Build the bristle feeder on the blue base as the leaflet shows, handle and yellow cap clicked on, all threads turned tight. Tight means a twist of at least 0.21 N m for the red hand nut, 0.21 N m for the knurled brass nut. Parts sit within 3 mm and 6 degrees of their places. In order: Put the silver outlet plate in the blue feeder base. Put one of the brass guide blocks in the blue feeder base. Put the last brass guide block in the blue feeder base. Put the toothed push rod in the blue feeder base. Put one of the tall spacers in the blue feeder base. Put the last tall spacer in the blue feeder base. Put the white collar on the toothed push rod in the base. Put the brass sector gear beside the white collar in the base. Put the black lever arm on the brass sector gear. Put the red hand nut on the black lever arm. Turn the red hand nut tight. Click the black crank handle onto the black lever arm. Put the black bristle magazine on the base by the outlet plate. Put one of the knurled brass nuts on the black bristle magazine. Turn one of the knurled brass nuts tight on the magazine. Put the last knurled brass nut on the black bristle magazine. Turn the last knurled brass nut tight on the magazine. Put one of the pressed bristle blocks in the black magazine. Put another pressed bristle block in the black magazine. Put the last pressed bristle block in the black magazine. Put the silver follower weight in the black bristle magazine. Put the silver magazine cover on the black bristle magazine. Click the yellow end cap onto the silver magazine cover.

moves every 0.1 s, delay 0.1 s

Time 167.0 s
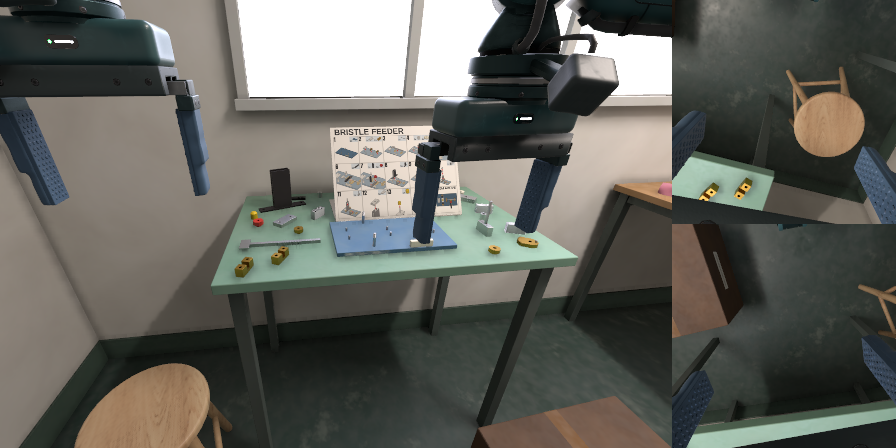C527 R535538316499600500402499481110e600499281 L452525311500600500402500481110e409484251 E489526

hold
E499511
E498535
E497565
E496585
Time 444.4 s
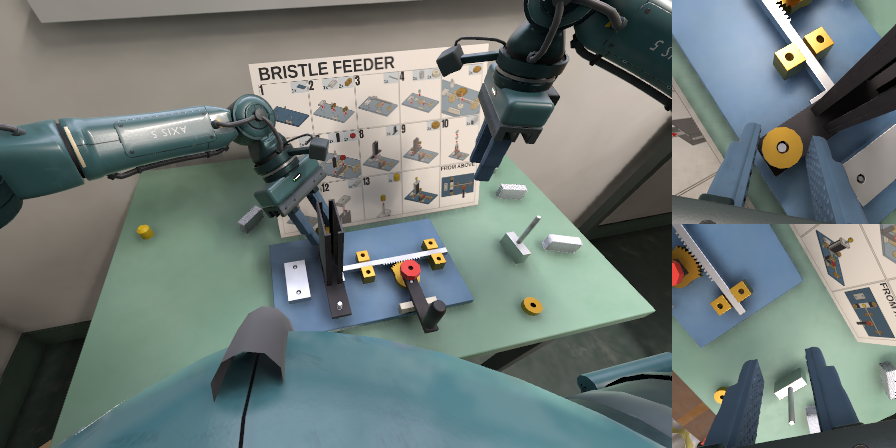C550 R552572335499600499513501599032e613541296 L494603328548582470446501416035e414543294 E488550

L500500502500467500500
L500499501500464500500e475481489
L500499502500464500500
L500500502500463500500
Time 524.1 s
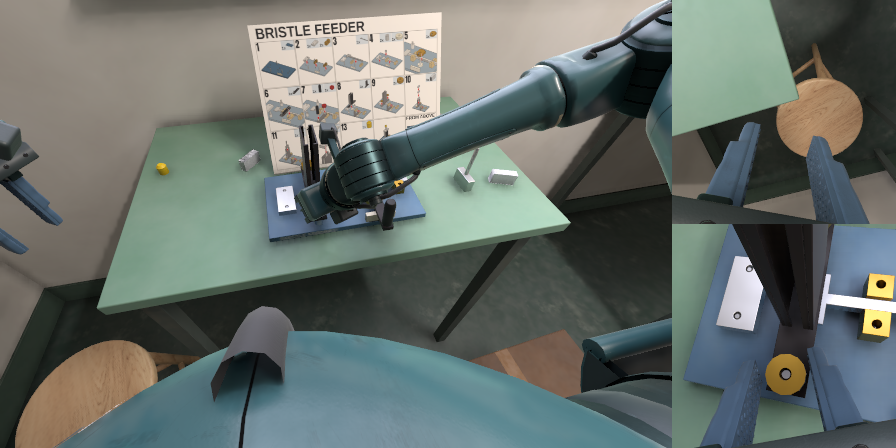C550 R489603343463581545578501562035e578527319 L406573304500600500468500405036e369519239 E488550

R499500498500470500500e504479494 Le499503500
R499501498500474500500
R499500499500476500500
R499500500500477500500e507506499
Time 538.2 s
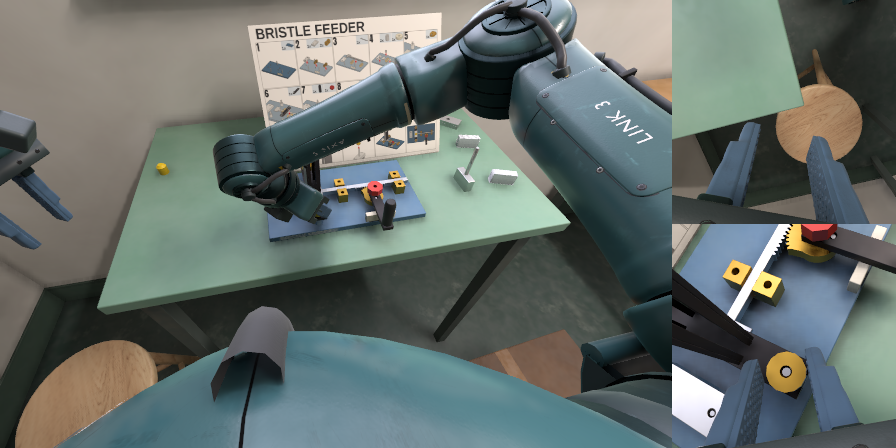C550 R490602343537582544576501435036e540528321 L409574309505600499476500403036e371520245 E488550

R512473498498501502500 L519513536499483491500
R524473497495500504500 L520513537500483490500
R537477496492500507500e553482499 L520513537501483490500
R544482494490500509500 L519513538501483490500
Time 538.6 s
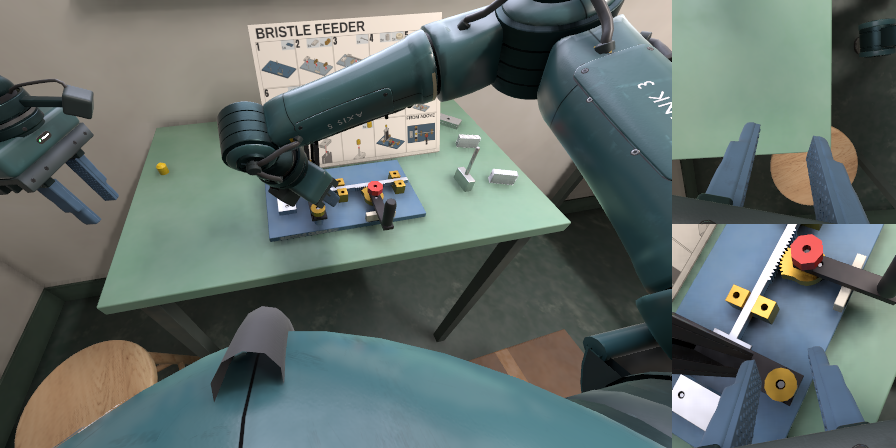C550 R497591342533585541576501435036e554521321 L416580324519598500500500400036e376520258 E488550

R548485493489500509500 L519512538502483490500
R549485493488499509500 L519512539502483490500
R549485494488499508500 L519512539503483491500
R549484494489499508500 L518513539504483491500
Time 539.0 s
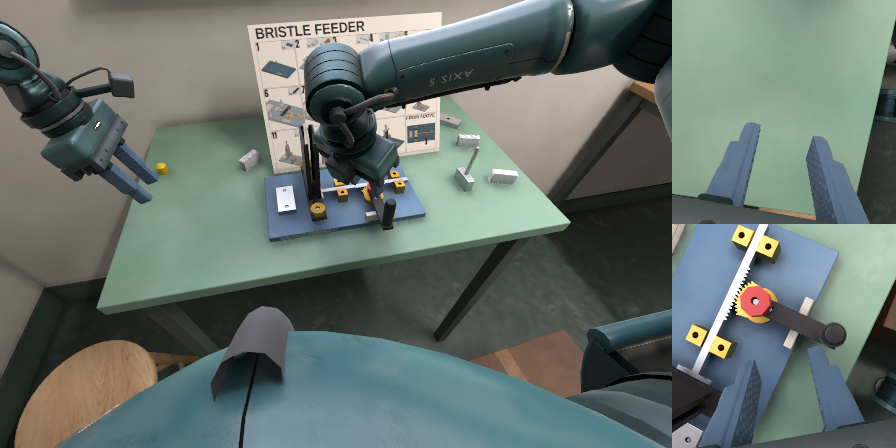C550 R514585340523593529576501435036e576519318 L423584338530595506521500402036e380523265 E488550

R549485493489500508500 L518513539504483491500e513509518
R548484493489500509500 L518512539504483491500
R548484493488500509500 L518511539505483491500
R547485493488499508500 L517512539506483491500
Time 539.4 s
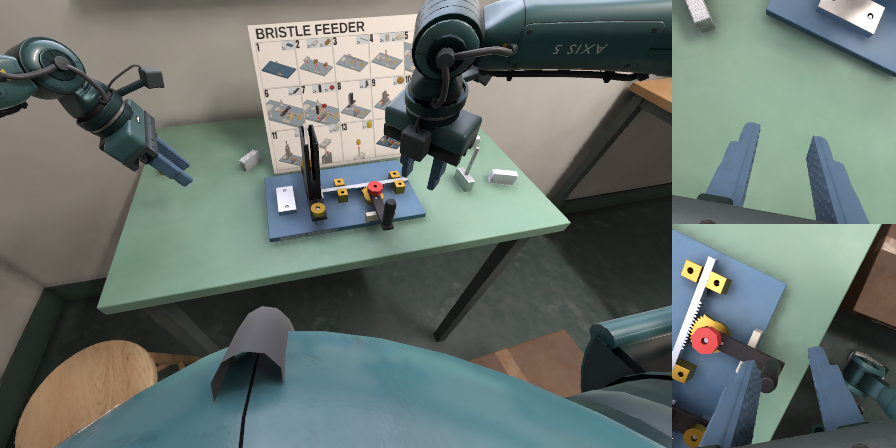C550 R535579337510599514577501436036e601521306 L431589354538590519544500410036e386528274 E488550

R539487495491499506500 L517512540507483492500
R529490496493500505500 L517512541507483492500
R516495498 L516512540507483493500
L515512540507483493500
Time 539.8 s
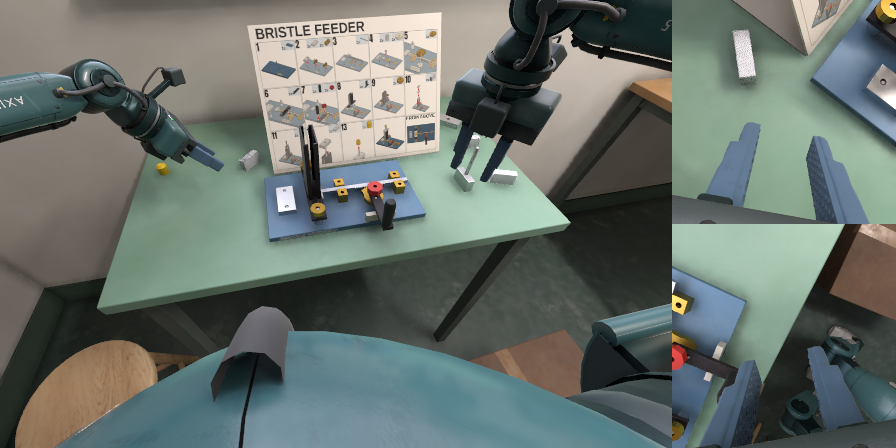C550 R551573335499600501578501437036e614525293 L438594371542583536564501423036e392534281 E488550

R500500500 L515512540508483494500
L515512539508483494500
L512512532507486496500
L508512524505489497500
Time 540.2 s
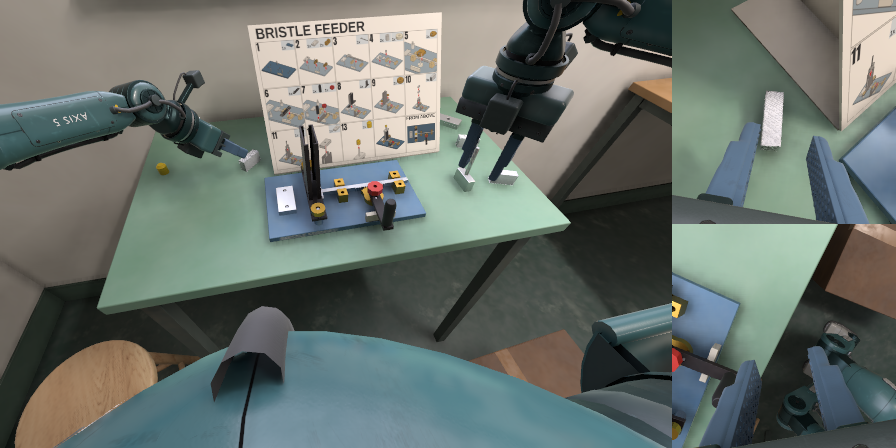C550 R552573335499600499577500437036e615526293 L444599387539575554581501441036e402539288 E488550

L504507513503494498500
hold
hold
hold
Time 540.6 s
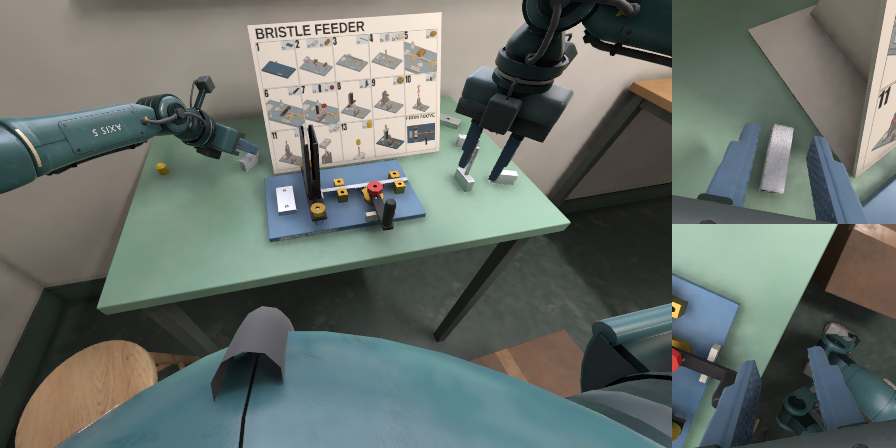C550 R552573335499600499577500436036e615526293 L447603393536571561586501449036e407543291 E488550

L500506500501500501500
L500512500
L500516499
L500514500
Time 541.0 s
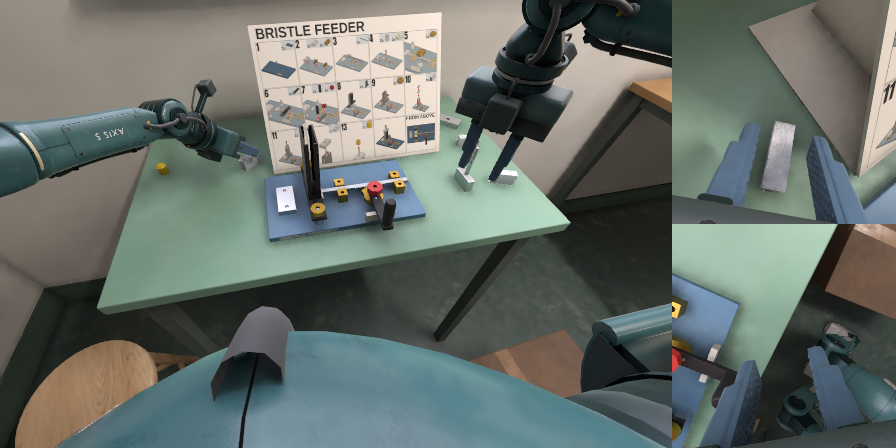C550 R552573335499600499577500436036e615526293 L447605393535571561586502449036e407544291 E488550

L500510500
L500505500
hold
hold
